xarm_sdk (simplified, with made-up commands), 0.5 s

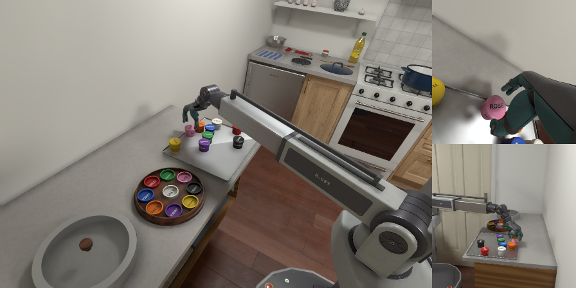R 712 -563 932, 0 0 -100, 76 -65 0, 65, tips 15 8 122, 24 87 123, 6 87 123, -9 32 79, -18 32 70. Camera 508 419 1565, 5 -80 -60, -99 -13 9
arm.set_servo_cartesian([711.9, -562.9, 932.4, -179.9, 0.3, 49.8])
arm.set_gripper_position(589)
arm.move_thumb(14.9, 7.7, 121.6)
arm.move_index(23.7, 87.5, 123.1)
arm.move_middle(6.4, 87.1, 123.1)
arm.move_ring(-8.7, 31.8, 78.6)
arm.move_little(-18.4, 32.2, 70.5)

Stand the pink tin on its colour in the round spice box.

arm.set_servo_cartesian([712.0, -563.0, 910.5, -179.9, 0.3, 49.8])
arm.set_gripper_position(591)
arm.move_thumb(14.9, 7.5, 121.6)
arm.move_index(23.6, 87.4, 123.1)
arm.move_middle(6.3, 87.3, 123.3)
arm.move_ring(-9.0, 31.1, 77.4)
arm.move_little(-18.1, 32.3, 70.9)
